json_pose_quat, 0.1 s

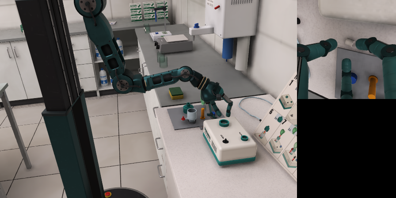R 582 -5 59, 39 -10 -91, -89 21 -41, 37, tips 0 -27 153, 23 13 153, -23 13 153. Base. Camera 418 -1030 682, -13 88 -46, 99 11 -7
{"arm": {"position": [0.582, -0.005, 0.059], "rotation": [0.128, -0.605, 0.769, -0.163], "gripper": 0.037, "thumb": [0.000, -0.027, 0.153], "index": [0.023, 0.013, 0.153], "middle": [-0.023, 0.013, 0.153]}, "base": [0.000, 0.000, 0.000]}

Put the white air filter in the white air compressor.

{"arm": {"position": [0.583, -0.005, 0.056], "rotation": [0.127, -0.600, 0.773, -0.164], "thumb": [0.000, -0.027, 0.152], "index": [0.022, 0.013, 0.152], "middle": [-0.022, 0.013, 0.152]}}
